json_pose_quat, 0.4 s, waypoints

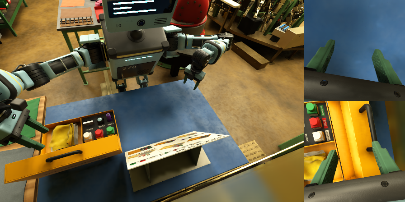R 578 -452 329, 23 41 -88, 97 -1 25, 60. L 352 281 139, -1 0 -100, 87 49 -1, 67. Base. Camera 875 -201 812, -56 24 -80, 33 94 6
{"right": {"position": [0.578, -0.452, 0.329], "rotation": [0.059, -0.669, -0.703, -0.234], "gripper": 0.060}, "left": {"position": [0.352, 0.281, 0.139], "rotation": [0.005, -0.505, -0.863, 0.002], "gripper": 0.067}, "base": [0.000, 0.000, 0.000]}

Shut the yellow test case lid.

{"right": {"position": [0.623, -0.454, 0.320], "rotation": [0.056, -0.669, -0.702, -0.239]}, "left": {"position": [0.353, 0.281, 0.139]}}
